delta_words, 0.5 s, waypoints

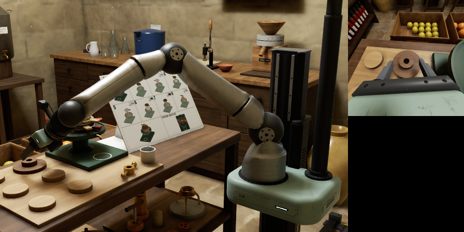R -449 476 1253, -67 65 35, 46 0 89, 70. Base. Camera 548, 0 28 96, 100 1 0

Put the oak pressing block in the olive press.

R left 17 down 31 away 10 B500500500
